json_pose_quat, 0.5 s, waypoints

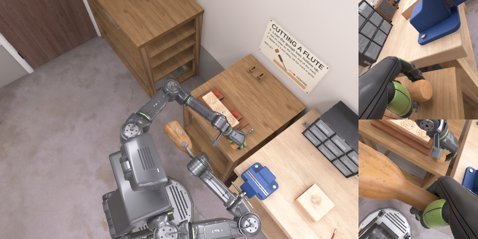R 271 47 1036, -38 16 -91, 91 26 -33, 0, tips 13 49 119, 20 42 122, 6 35 118, -11 44 118, -27 46 108. L 550 79 893, 12 -5 -99, -66 74 -12, 28, tips -5 -27 121, 25 -66 125, 8 -72 127, -10 -43 56, -22 -41 51. Base. Camera 107 -254 2278, 14 39 -91, 93 -37 -2
{"right": {"position": [0.271, 0.047, 1.036], "rotation": [0.202, -0.608, -0.766, 0.055], "gripper": 0.000, "thumb": [0.013, 0.049, 0.119], "index": [0.020, 0.042, 0.122], "middle": [0.006, 0.035, 0.118], "ring": [-0.011, 0.044, 0.118], "little": [-0.027, 0.046, 0.108]}, "left": {"position": [0.550, 0.079, 0.893], "rotation": [0.049, -0.356, 0.932, -0.046], "gripper": 0.028, "thumb": [-0.005, -0.027, 0.121], "index": [0.025, -0.066, 0.125], "middle": [0.008, -0.072, 0.127], "ring": [-0.010, -0.043, 0.056], "little": [-0.022, -0.041, 0.051]}, "base": [0.000, 0.000, 0.000]}

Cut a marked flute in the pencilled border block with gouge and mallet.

{"right": {"position": [0.271, 0.047, 1.038], "rotation": [0.210, -0.605, -0.766, 0.047], "thumb": [0.023, 0.078, 0.102], "index": [0.017, 0.012, 0.099], "middle": [0.005, 0.035, 0.117], "ring": [-0.011, 0.043, 0.119], "little": [-0.026, 0.046, 0.108]}, "left": {"position": [0.550, 0.078, 0.870], "rotation": [0.050, -0.357, 0.932, -0.046], "gripper": 0.012, "thumb": [0.005, -0.048, 0.116], "index": [0.024, -0.059, 0.123], "middle": [0.006, -0.058, 0.122]}}
